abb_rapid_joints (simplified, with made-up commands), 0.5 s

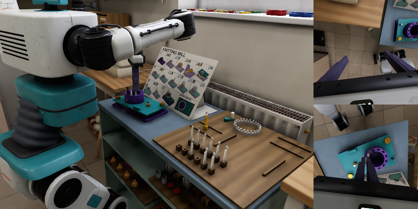R joints 99 17 -103 98 -83 79 -65, 424 -26 842, 0 0 -100, 58 81 0, 7. L joints -22 128 32 108 125 -83 34, 399 324 1007, 0 0 -100, 0 -100 0, 128. Torso joints 287. Base. Camera -358 -750 1236, 73 55 -41, 61 -79 1
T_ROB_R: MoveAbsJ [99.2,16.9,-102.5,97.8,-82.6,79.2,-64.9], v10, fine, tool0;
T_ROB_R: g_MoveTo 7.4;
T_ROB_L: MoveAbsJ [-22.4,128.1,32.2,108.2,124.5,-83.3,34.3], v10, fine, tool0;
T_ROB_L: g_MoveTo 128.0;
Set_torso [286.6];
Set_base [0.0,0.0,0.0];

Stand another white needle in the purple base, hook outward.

T_ROB_R: MoveAbsJ [97.4,16.5,-103.7,97.4,-84.4,77.7,-64.8], v40, fine, tool0;
T_ROB_R: g_MoveTo 22.4;
Set_base [0.0,-0.1,0.0];
